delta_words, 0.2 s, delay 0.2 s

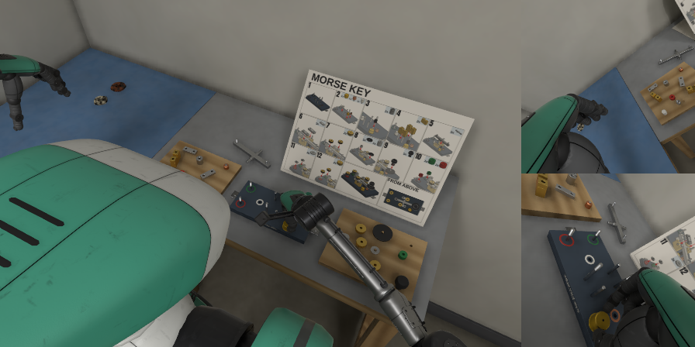R 76 810 518, 0 100 0, -18 0 98, 13, tips 15 27 124, 15 66 125, 7 45 63, -10 43 56, -22 41 51. L -437 491 584, 0 100 0, -44 0 -90, 96, tips 15 12 123, 21 -106 124, 4 -106 125, -13 -107 122, -28 -104 102. Base. Camera 849, 0 77 64, 100 -1 0

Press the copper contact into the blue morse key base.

R left 1 up 35 near 1 tipaway 0 open 6t500495501i500504501m500499510r500497507l500498505 L right 0 B500500500
